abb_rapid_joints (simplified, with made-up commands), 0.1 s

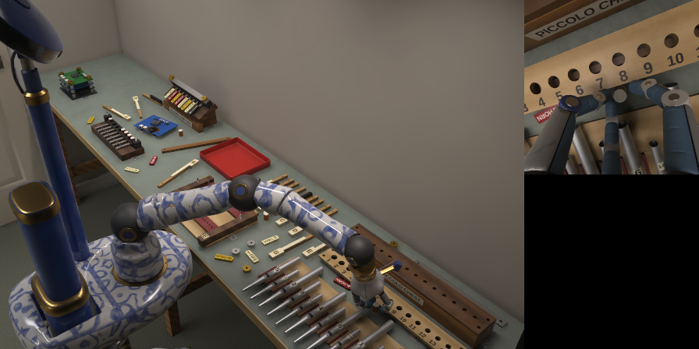R joints 35 67 -46 52 63 70 62, 515 -498 30, 32 0 -95, -71 -66 -25, 18, tips 0 -8 146, 29 17 147, -7 5 147. Torso joints 518. Base. Camera -314 -1132 1153, 48 67 -57, 80 -60 -2
MoveAbsJ [35.0,66.9,-46.1,52.2,62.5,69.7,61.6], v10, fine, tool0;
g_MoveTo 18.1;
Set_thumb [0.0,-8.4,146.4];
Set_index [29.3,17.2,146.9];
Set_middle [-7.4,4.7,147.0];
Set_torso [517.7];
Set_base [0.0,0.0,0.0];

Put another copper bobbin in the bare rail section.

g_MoveTo 14.6;
Set_thumb [0.0,-8.2,146.2];
Set_index [26.3,15.2,147.9];
Set_middle [-6.9,4.4,146.9];
Set_base [0.0,0.1,0.0];
